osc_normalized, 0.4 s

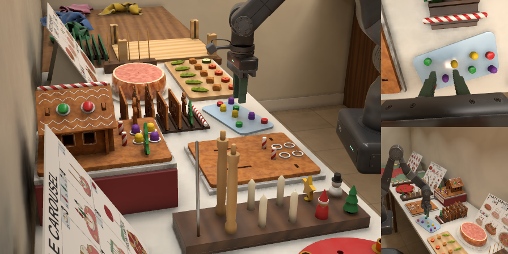R 464 -84 81, 1 1 -100, 28 -96 -1, 33. Base. Camera 562 1266 580, 3 -91 -40, -100 -3 0

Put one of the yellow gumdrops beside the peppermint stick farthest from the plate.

[0.031, -0.130, -0.085, 0.000, 0.014, -0.001, 0.39, 0.000, 0.000, 0.000]
